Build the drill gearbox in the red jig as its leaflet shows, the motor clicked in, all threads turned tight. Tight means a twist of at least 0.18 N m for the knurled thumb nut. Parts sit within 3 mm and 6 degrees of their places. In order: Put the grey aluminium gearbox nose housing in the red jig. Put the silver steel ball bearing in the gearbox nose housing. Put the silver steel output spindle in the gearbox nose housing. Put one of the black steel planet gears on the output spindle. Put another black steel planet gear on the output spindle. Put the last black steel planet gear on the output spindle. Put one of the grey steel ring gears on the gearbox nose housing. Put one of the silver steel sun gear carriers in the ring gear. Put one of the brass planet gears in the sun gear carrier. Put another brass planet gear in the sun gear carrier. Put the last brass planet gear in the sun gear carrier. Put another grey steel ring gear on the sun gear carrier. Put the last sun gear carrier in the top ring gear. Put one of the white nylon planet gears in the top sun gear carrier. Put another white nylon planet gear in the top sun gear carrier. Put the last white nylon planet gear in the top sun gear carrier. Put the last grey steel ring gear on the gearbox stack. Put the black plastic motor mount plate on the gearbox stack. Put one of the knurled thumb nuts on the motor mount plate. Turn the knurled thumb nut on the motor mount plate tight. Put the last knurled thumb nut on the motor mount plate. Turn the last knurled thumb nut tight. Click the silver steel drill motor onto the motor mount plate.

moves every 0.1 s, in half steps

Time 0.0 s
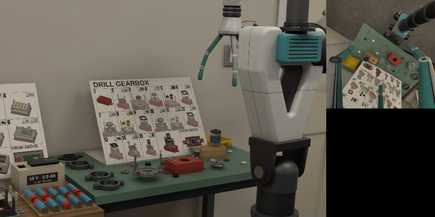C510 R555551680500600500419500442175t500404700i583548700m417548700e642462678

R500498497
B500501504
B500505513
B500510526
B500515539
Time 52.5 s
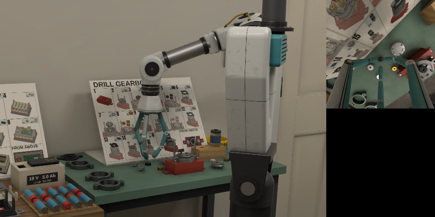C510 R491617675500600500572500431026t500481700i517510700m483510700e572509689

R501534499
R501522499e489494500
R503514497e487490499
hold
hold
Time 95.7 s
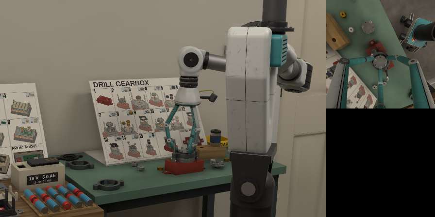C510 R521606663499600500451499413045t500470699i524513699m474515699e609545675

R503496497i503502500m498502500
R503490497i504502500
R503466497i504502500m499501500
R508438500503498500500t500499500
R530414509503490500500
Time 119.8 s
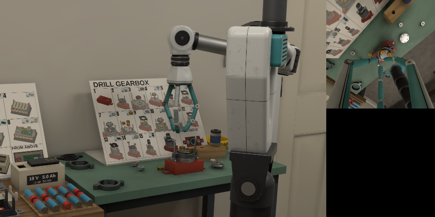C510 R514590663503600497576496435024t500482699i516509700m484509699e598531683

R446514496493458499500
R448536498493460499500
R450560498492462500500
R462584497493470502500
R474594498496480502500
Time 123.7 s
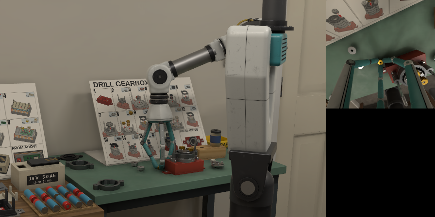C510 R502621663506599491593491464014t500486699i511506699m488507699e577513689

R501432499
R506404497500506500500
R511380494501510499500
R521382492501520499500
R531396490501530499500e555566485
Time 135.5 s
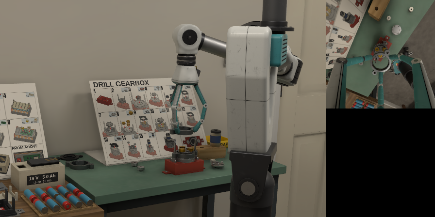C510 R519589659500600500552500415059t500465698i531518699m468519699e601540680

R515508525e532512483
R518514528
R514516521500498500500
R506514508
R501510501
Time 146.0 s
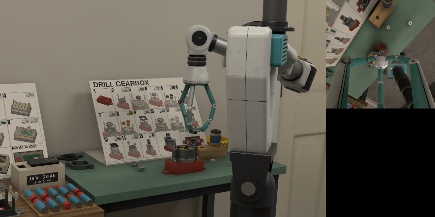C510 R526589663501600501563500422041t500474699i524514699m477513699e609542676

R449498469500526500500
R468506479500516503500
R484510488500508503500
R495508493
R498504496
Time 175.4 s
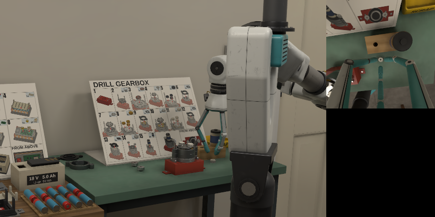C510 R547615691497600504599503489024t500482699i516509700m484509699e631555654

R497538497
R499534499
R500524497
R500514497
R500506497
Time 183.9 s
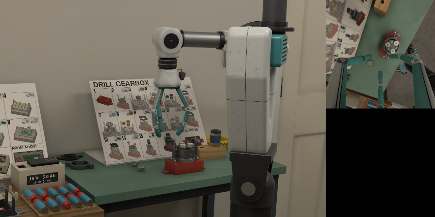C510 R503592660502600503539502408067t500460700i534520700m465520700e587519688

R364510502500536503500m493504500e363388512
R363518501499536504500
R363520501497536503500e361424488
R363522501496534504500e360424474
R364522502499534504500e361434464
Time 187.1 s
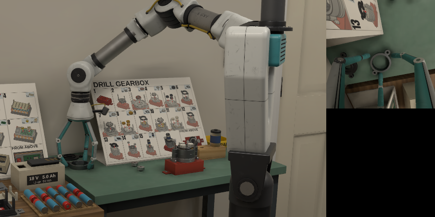C510 R437621662500600500481500402074t500457700i537522700m462522700e508495668

Rt500505500m509495500
Rt500505500i495497500m504497500
Rt500504500i495497500m500500499
Rt500511498i489493498m511494498
Rt500519495i478487494m524486494
Rt500526492i469481489m534480489
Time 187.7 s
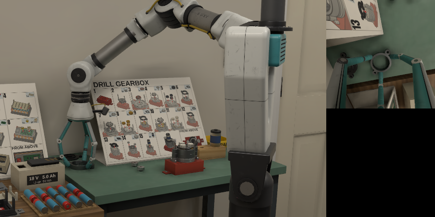C510 R437621662500600500481500402060t500465699i532519700m469519699e509495668

Rt500524493i470482490m531481490
Rt500523495m530482491
R503492497t500522495i471482491m529482491
R503468497
R508440497501498501500
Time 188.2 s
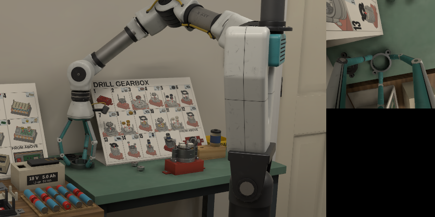C510 R437619662500600500481500402059t500465698i531519700m469519699e509494668

R525410496500494503500
R549396494500488500500
R575398493500482500500
R595412492500476500500
R611434491500472500500e610466537
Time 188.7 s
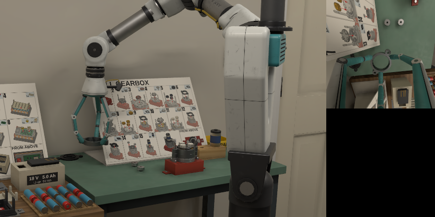C510 R450600662499600500493500400059t500465698i531519700m469518699e524480672

R621450490500470497500
R626462491500468497500t500521495i472482491m529484491
R628468491500466497500
R628474491501466499500
R630474489501466499500e638528530
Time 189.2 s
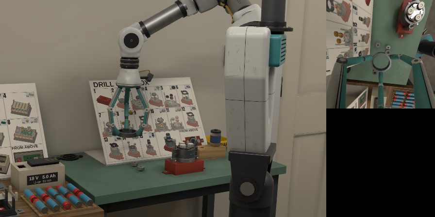C510 R477593661499600500517501401059t500465698i532519700m469519699e551476679

R630474489500466497500
R627476489500468497500i471482490m530483491e654576528
R616480490500470497500e641578519
R600482489500474497500e615542500
R589484489500476497500e590486477
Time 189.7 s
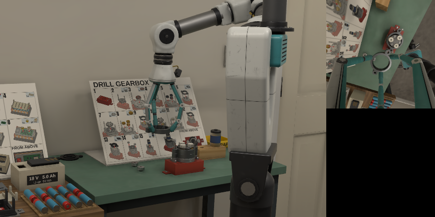C510 R502588659499600500539500408059t500465698i532519699m469519699e582488683

R590484491501476499500e585450458
R593486491501476499500
R579492491501482499500
R555502494500488497500
R527508498
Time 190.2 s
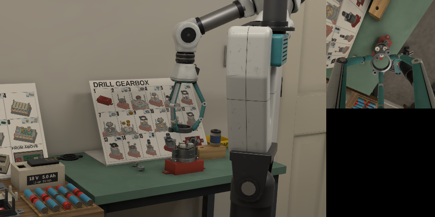C510 R518587658500600500551501414059t500465698i532519699m469519699e597478675

R510510498
hold
R503502497
hold
R500498497
hold
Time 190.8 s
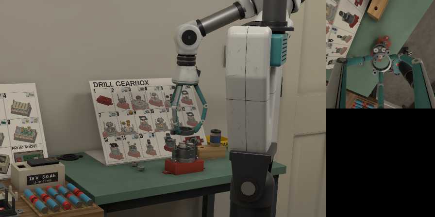C510 R519589658500600500552500414059t500465698i532519699m469519699e597478675

hold
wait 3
R508500512500496500500
R514506526500494500500i470482490
R514512529500494500500
R511516521501496501500
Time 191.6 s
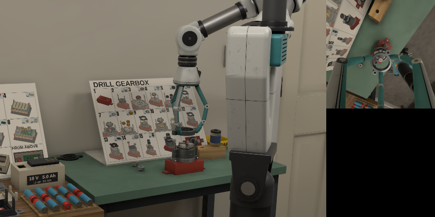C510 R520590662500600500554500416059t500465698i531519699m469519699e599478674

R506514511
R503512503
R501508499
R500506497
R500506497
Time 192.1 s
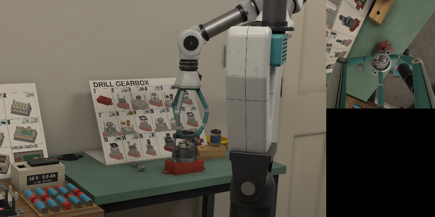C510 R521594664500600501555501416059t500465698i531519699m469519699e599479675

R501506496
R501504496
hold
hold
R500482494t500522495i469482489m532483490
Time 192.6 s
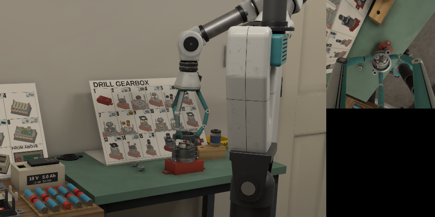C510 R521594664500600501555501416059t500465698i531519699m469519699e599479675

R497464489
R491458478500502500500
R486466468
R487482469
R491496481500502500500
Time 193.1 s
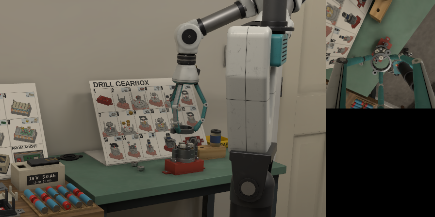C510 R519588659500600501554501416059t500465698i531519699m469519699e598478674

R497500489
hold
hold
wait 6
R509502511500498500500
R515508522500496500500
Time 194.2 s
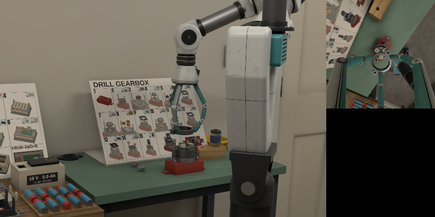C510 R519589659500600501554500416059t500465698i531519699m469519699e598478675

R517514526
R513516518
R506514508500498500500
R501512501
R501508499
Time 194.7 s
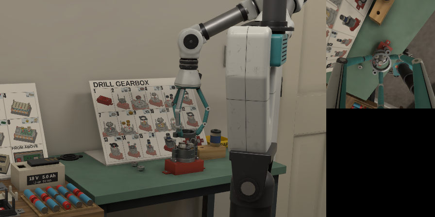C510 R521593663500600500555500417059t500465698i531519699m469519699e599478674

R500508497
R500506497
R501506496
R501504496
hold
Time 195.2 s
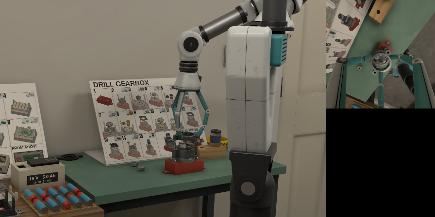C510 R521595663500600500555500417059t500465698i531519699m469519699e599479675

hold
hold
hold
R500508497
R500518497
R500524497
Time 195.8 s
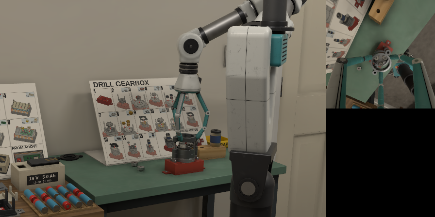C510 R521596663500600500555500417059t500465698i531519699m469519699e598480676

R500520497i468481489m533483489
R501512496
hold
hold
hold
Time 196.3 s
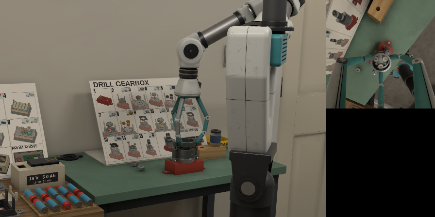C510 R521600663500600500555500417059t500465698i531519699m469519699e597482677

R500506497
R500514497
R500514497
hold
hold
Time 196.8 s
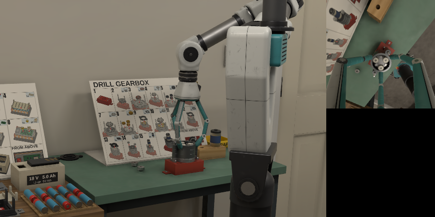C510 R521602663500600500555500417059t500465698i531519699m469519699e596484678

hold
Rt500517497i476486493m525487493
Rt500506499i492495498m509495498
Rt500499500i501500500m499500500
Rt500499500i501501500m499501500
Rt500498500i501501500m499501500
Rt500498500i501501500m498501500
Rt500495500i503502500m496502500
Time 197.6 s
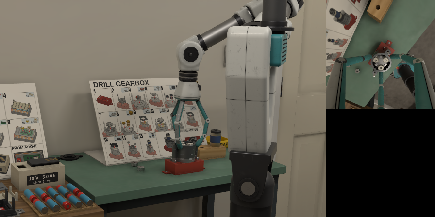C510 R521602663500600500555500417065t500462699i534521699m467520699e596484678

Ri503501500
Rm497501500
hold
Rt500499501
hold
R501492499
R501478499
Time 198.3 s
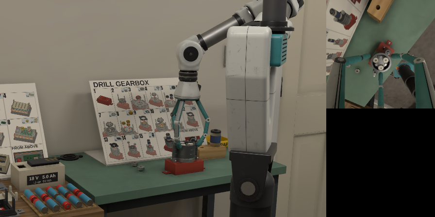C510 R521601664500600500555500417073t500457700i537522699m463522699e596483678

R501462496
R501444496
R500434494
R500440497
R501454496
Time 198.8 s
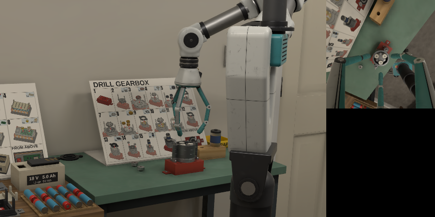C510 R521590663500600500555500417073t500457700i537522699m463522699e600477674

R500472497
hold
hold
hold
hold
Re513528507
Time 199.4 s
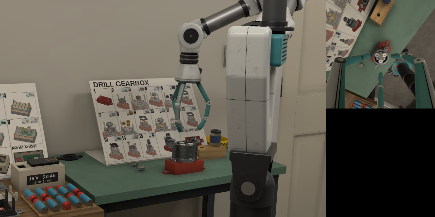C510 R521588663500600500555500417073t500457700i537522699m463522699e601476672

Re522552515
Re526570519
Re525570517
Re522566515
Re519560512
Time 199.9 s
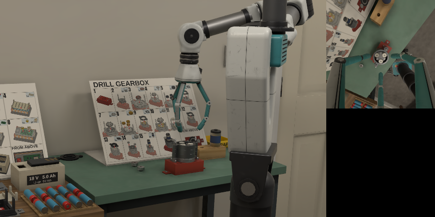C510 R521588663500600500555500417073t500457700i537522699m463522699e605488676

Re515558511
Re513556509
Re510548507
Re509546505
Re507542504
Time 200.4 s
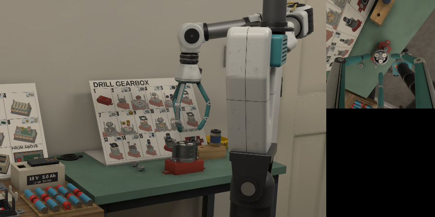C510 R521588663500600500555500417073t500457700i537522699m463522699e608500678

Re507544504
Re506540503
Re507536501
Re506530500
Re506532500
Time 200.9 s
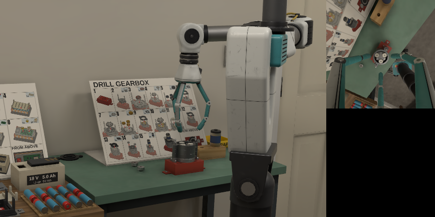C510 R521588664500600500555500417073t500457700i537522699m463522699e608509679

Re506532500
Re506532500
R494492495501502499500t500505500i496497501m504497501
R480478492501508499500
R456474486501516499500t500505500m504497500
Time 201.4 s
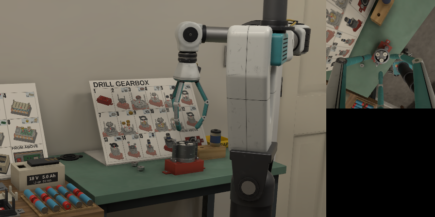C510 R519586663500600501553500415064t500462700i533519700m466519700e606515681

R421478479504528498500t500505500i496497500m505497500
R394488473504538498500t500505500i495497500m505497500
R377496468507544498500t500506500i495497500
R370502467506546500500t500506500i495497500m505497500
R371504465506546500500t500506500i495497500m505497500
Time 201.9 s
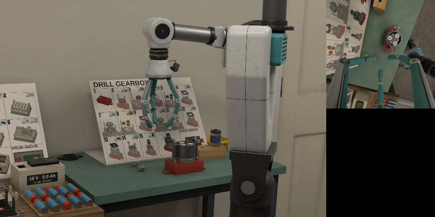C510 R496585658502600504527503404048t500470700i527515700m473515700e579519689

R373506467506546500500t500506500i495497500m505497500e352512507
R373506467507546501500t500506500i495497500m505497500e354510496
R370506475509546502500t500506500i495497500m505497500e362506487
R369506485509546502500t500506500i495497500m505497500
R370508508509544502500t500506500i495497500m505497500
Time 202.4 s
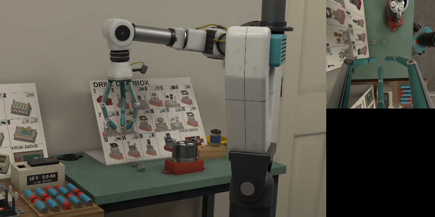C510 R468587654505600507492508401029t500480700i519511700m481511700e546521688

R374510530507540501500t500506500i495497500m505497500
R382510554506536503500t500506500i495497500m505497500
R390508572506532503500t500506500i495497500m505497500
R399510586507528504500t500506500i495497500m505497500
R403516593507524504500t500506500i495497500m505497500
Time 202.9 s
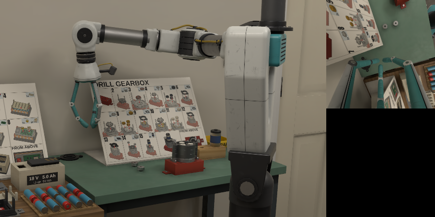C510 R442590667507599510467512406011t500490700i511506700m489506700e526523682

R410528594506522503500t500506500i495497500m505497500
R414544592504522504500t500506500i495497500m505497500
R425564581504518504500t500505500i495497500m505497500
R440586565506514503500i495497500m505497500
R459590544506510503500t500505498i494497498m506497498
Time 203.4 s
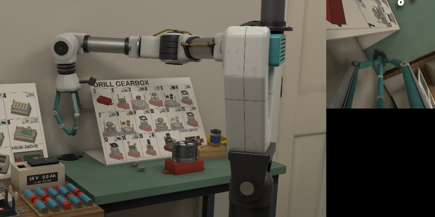C510 R426603685508599511454513412000t500495701i506503701m494503701e511526673

R480582525t500506498i493496497m507496497
R493558510m506496497
R499542504t500506498i493495497m507495497
R499522501m507496497
hold
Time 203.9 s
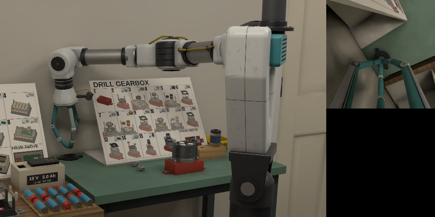C510 R424613687507599512453514413000t500496700i505503700m495504700e507531670

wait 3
Ri493496497m506496497
hold
hold
R503514500
R503530500t500505497
R503538500i494496497
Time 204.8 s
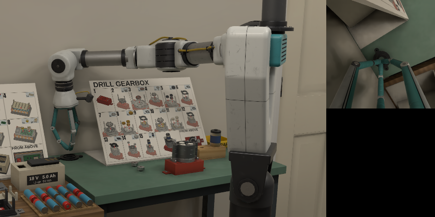C510 R424615687507599513453514413000t500496700i505504700m495504700e507533670

R500536500t500505498
R500526500499500501500
R501518501
R501510501t500505498
Ri494497497
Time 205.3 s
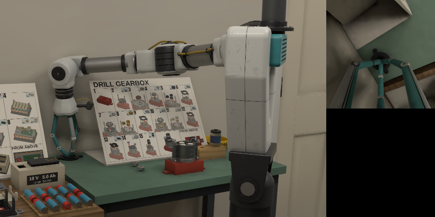C510 R424621687506599512453513413000t500496700i505503700m495504700e507535669

R503502500
R504500496m506497498
R505500488i494497498
R506498481
R507498474
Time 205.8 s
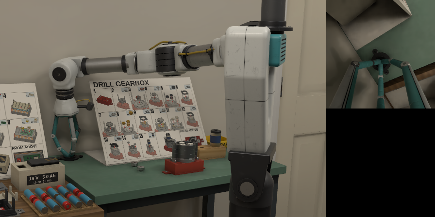C510 R424621687506599512452513413000t500495699i504503699m495503700e508535670

R509498470t500505498
R509498470
R510498471t500504498i495498498
R509498476
R506498481
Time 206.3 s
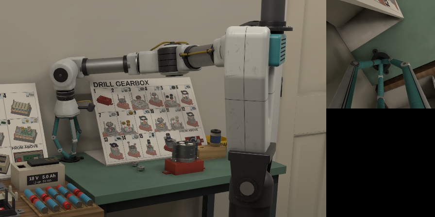C510 R426621682506599512452513413000t500495699i505503699m495503700e510535671

R504490487
R501482490
R500480494
hold
hold
